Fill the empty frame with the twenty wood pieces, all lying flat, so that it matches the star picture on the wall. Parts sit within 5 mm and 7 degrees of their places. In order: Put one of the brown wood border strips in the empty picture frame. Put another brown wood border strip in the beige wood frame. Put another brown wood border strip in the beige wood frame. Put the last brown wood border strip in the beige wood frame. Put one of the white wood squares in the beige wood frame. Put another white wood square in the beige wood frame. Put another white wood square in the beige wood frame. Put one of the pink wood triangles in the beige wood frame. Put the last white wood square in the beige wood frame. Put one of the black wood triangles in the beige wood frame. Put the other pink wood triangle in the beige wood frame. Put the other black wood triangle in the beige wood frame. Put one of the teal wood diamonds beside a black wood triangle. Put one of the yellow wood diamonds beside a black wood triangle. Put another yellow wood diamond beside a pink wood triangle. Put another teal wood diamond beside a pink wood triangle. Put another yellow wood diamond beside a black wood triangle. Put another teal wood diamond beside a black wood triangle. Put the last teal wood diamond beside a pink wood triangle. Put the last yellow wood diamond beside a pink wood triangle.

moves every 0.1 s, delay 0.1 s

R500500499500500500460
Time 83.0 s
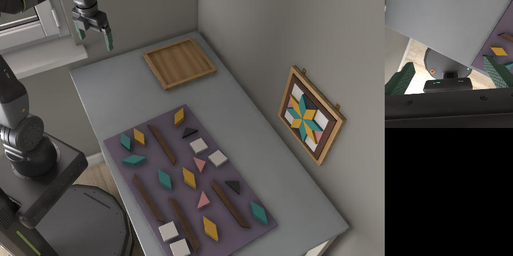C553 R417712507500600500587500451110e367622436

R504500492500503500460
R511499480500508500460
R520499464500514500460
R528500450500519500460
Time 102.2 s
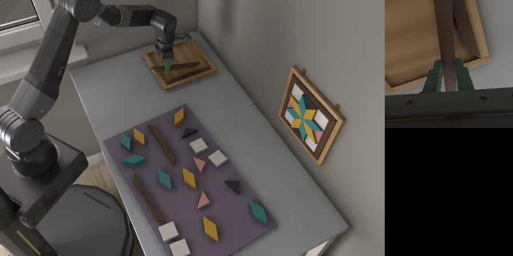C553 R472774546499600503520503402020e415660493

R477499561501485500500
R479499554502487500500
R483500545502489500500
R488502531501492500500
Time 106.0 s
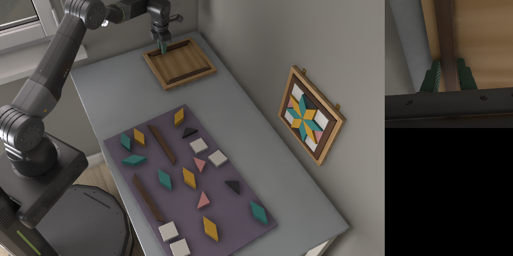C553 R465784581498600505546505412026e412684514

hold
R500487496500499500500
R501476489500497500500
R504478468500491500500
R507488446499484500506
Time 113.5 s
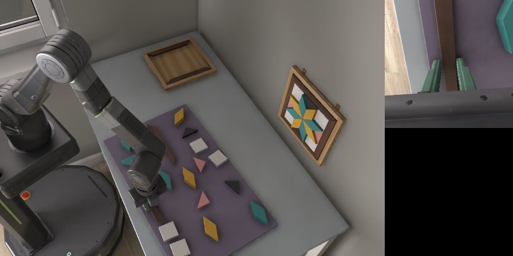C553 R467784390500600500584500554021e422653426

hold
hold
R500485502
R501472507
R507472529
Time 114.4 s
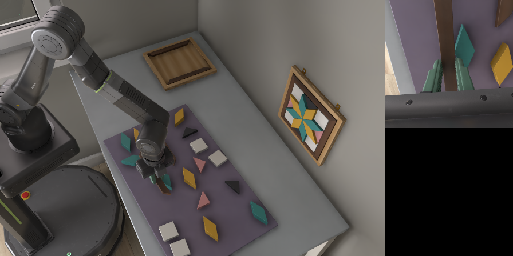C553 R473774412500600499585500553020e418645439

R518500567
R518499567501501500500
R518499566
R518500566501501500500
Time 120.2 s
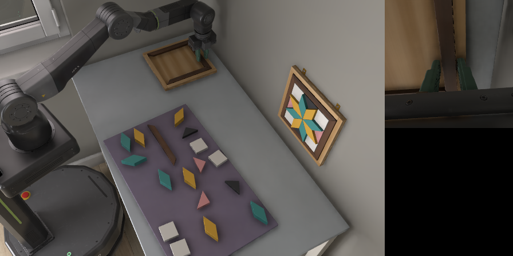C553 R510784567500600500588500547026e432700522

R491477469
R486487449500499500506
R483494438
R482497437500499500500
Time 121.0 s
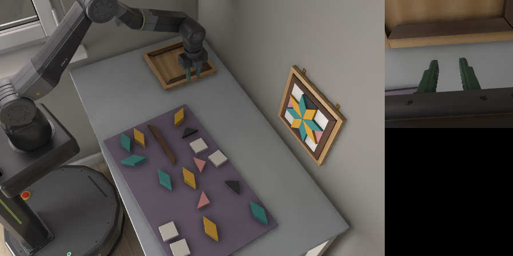C553 R499776527500600500588500548032e426665501

R482499437500499500500
R482499438
R482499438499499500500
R482499438
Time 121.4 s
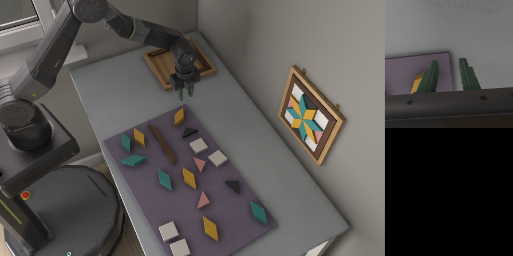C553 R492776499500600501587499549032e424655487

R482499438499499500500
R482499437
R481499437499499500500
R482499439
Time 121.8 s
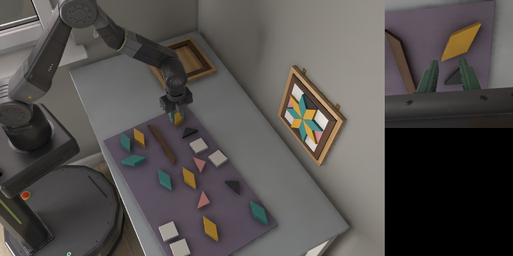C553 R485776472501600500586499551032e422649473

R484501447500499500500
R487503456
R491506471
R495508484
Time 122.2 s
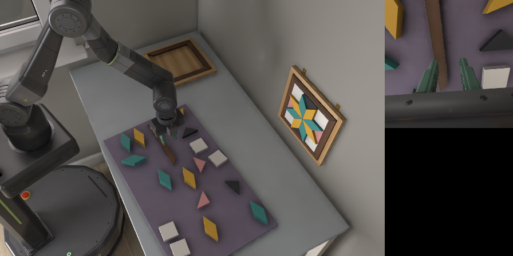C553 R479777449501600501586499552032e421646460

R497506494
hold
hold
hold
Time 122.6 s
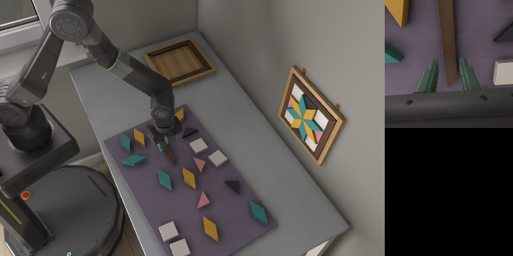C553 R477779444500600500585499552032e422647458

hold
hold
R499499501
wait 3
R498506503
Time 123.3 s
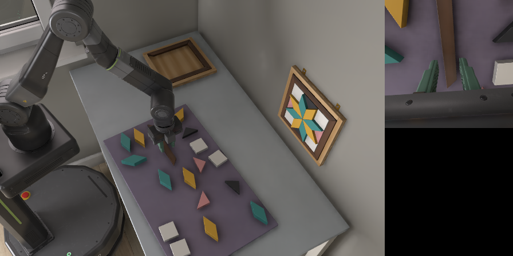C553 R478779445500600500586500552032e422647458

R497513506
R497513505
R498508502
R498503500
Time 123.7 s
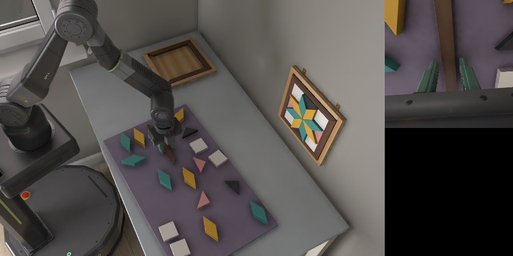C553 R477784446500600500586500552032e424649459

hold
R499499500
R499500500500500500468
hold
R499499500
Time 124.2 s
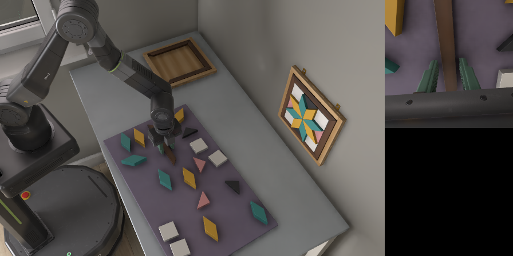C553 R477784446500600500586500552032e425650459

hold
hold
hold
hold
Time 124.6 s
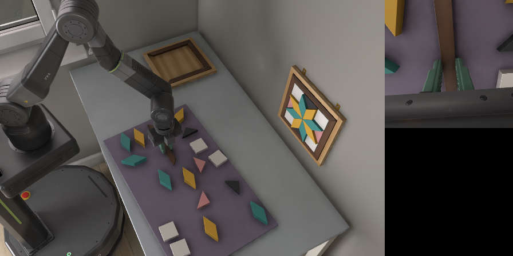C553 R477784446500600500586500552020e425650459

hold
R499486501
R498474506
R497473526
R496480547500501500500
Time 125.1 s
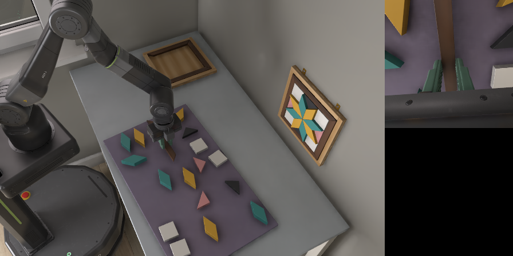C553 R477777448501600500586499552020e421646460

R495489559
R495496561500501501500
R495499562
R495500562501502500500
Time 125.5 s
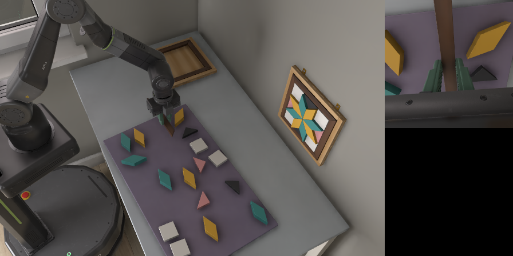C553 R475774473500600499586500550020e416644472

R495500562
R495499562
R495499563500501500500
R495499563
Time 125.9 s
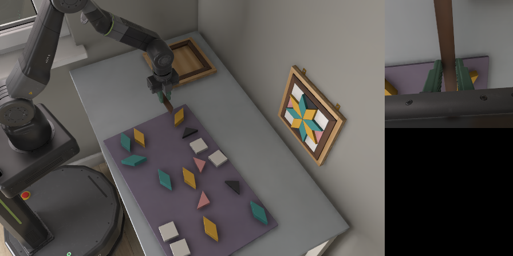C553 R473774501500600499587500549020e413645486

R495500562501501500500
R495500560501502500500
R496499554
R496500545
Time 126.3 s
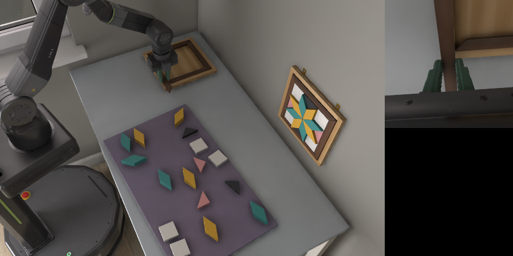C553 R471774527500600499588501547020e410650499

R497503530
R498505516501501500500
R499503507
hold
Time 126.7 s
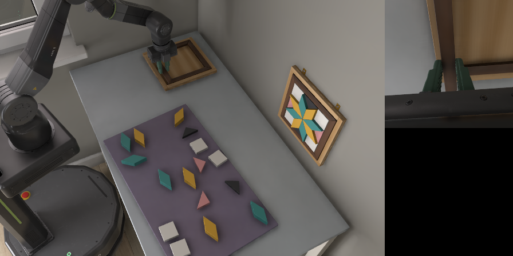C553 R470775539500600500589500546020e410653506

hold
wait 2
R500500499
R500500498
hold
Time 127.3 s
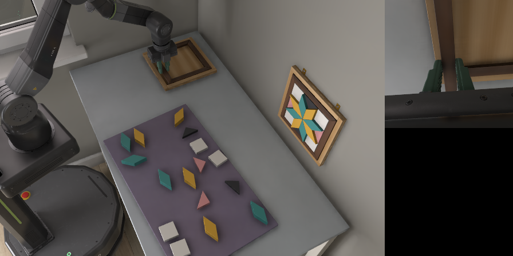C553 R470776539500600500589500546020e410654507

hold
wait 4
R492507509
R487514517
R490515513
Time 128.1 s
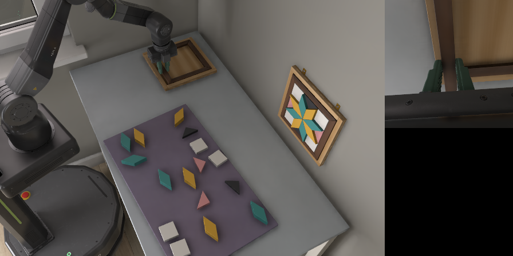C553 R469777540500600500589500546020e410654508

R497510505
R501505501
R503501501
R502502500
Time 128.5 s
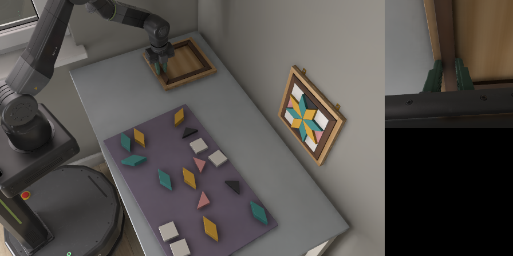C553 R467782544500600500589500546020e410657511

R500504500500499500500
R499504499
R498503498
R498502498
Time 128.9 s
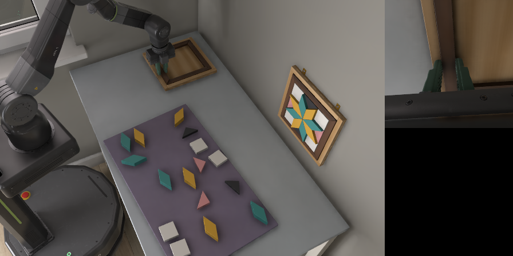C553 R467783544500600500589500547020e411658512

hold
R498502498500500500500
hold
hold
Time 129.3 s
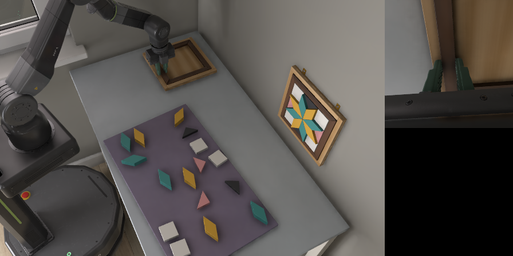C553 R467783544501600500589499547020e410658512

R498502498500500500510
R498502498500500500506
hold
hold
hold
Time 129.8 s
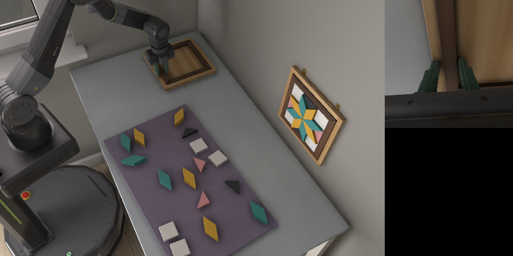C553 R467784544501600500589499546030e410658512

hold
hold
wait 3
R500498500
R500496500500500500474
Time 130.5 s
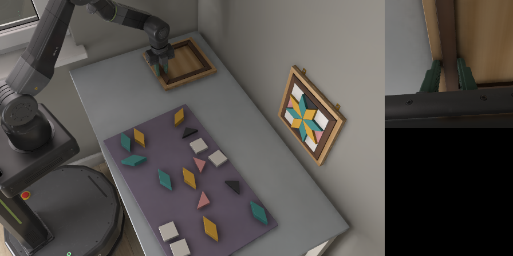C553 R467784544501600500589500547026e410658512

hold
hold
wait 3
R499499500
R499499501
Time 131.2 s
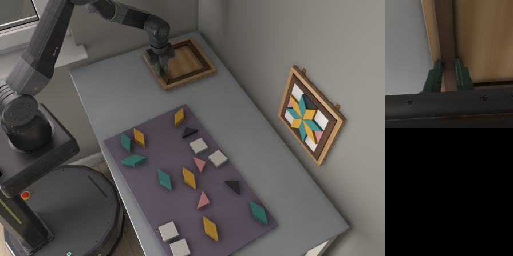C553 R467783544500600500589500547020e410658512

R499500501501500501500
R499501500502500501500
R500502499502500501500
R499501499502500501500
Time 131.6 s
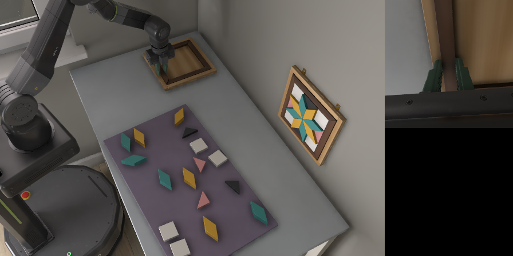C553 R467783544499600502588500547020e411658512

R499500499
hold
hold
R499499499500500500510
R499499499500500500506
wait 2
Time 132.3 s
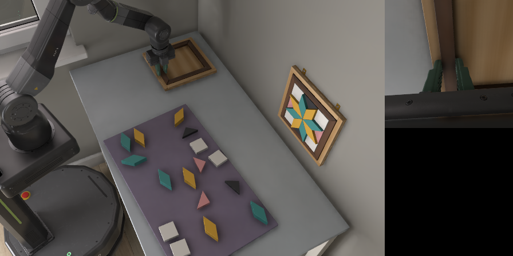C553 R467784544499600503588500547020e411658511

hold
hold
hold
hold
R500487496
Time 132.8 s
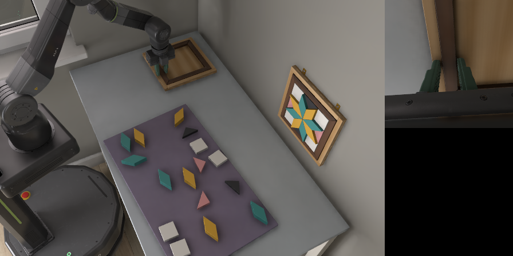C553 R467784544498600503588500547026e411658511

R500476488
R502478466
R504488444500501500534
R505495433499501500500
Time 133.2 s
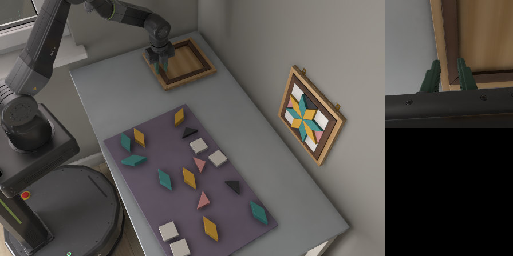C553 R467777538499600503588500547026e409653505

R505498432
R505500432
R504500432499501500500
R504499432
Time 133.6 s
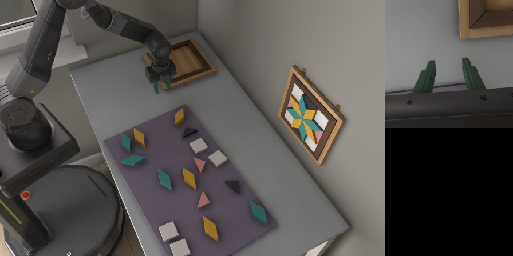C553 R470776508499600503589500546052e412647491

R504499432499501499500
R505499432
R505499432
R505500432
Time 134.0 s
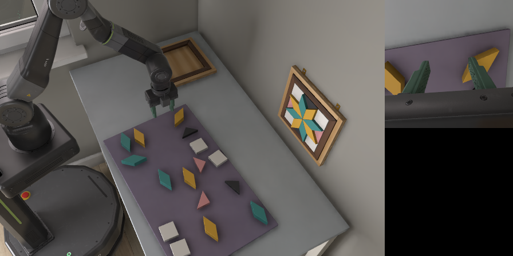C553 R472776479499600502589500545060e415644476

R504499432499501500500
R504499432
R505499432
R505500432499501499500
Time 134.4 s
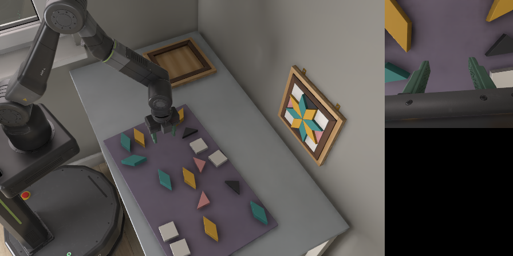C553 R475776453499600502590500544060e419644460

R505499433
R505499433
R505499432
R505499432498501500500
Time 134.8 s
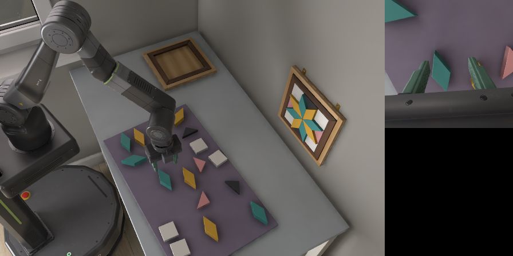C553 R478776420500600502590499543060e422647444

R505499433
R505499433
R504500434
R504501441499501499500
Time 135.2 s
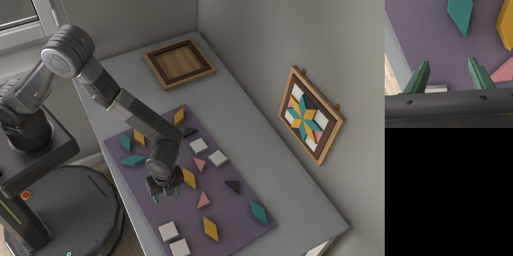C553 R480775390500600501591500542060e424653428

R503503452
R502506469
R501508483
R500505494
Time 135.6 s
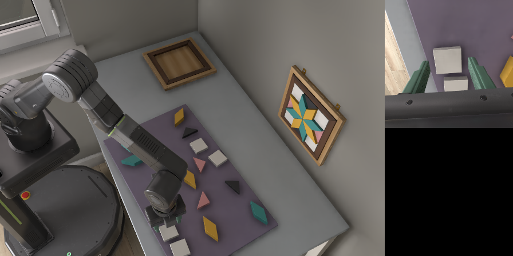C553 R482777369500600500591499542060e426661417

hold
hold
hold
hold
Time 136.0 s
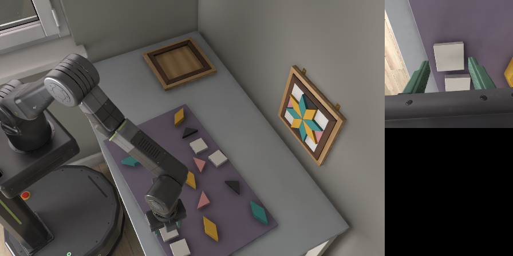C553 R482779367500600500591500542060e427662415

hold
hold
R500499502
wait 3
R498509501
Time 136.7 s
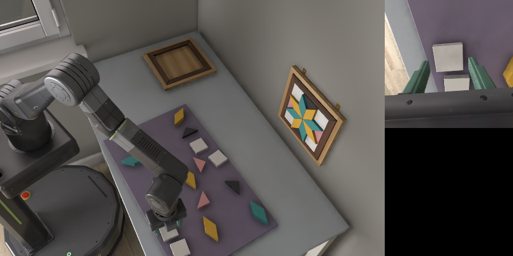C553 R482779368500600500591500542060e427662416

R498518502
R499514502
hold
hold
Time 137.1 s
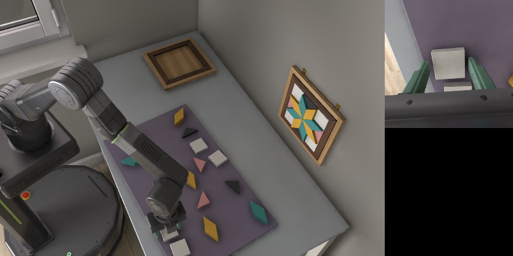C553 R482784368500600500591500542060e429664415

R499499500
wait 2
R499499501500500500460
R499499501500500500460
R499499500500500500460
R500499500500500500460
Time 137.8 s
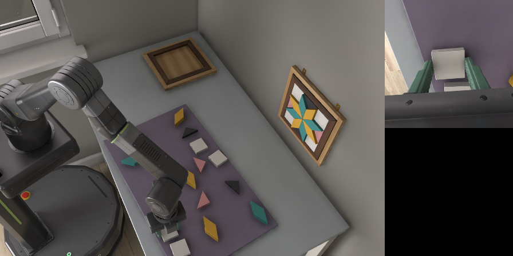C553 R482784368500600500591500542048e429664415

R500499500500500500490
R499499501500500500490
R499499501500500500490
hold
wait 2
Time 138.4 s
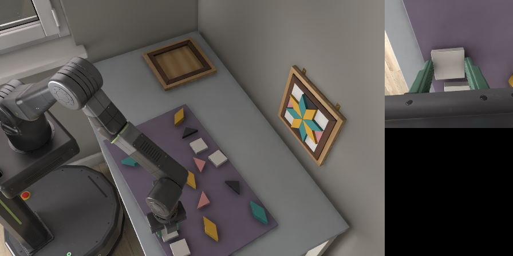C553 R482784368500600500591500542048e429664415

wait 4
R499486502
R499474508
R497476531
R495487554
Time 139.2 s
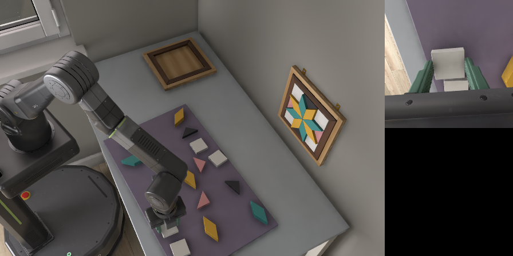C553 R482777371501600500591499541048e427661417

R494495566
R494498567
R494499567500499500500
R494499567
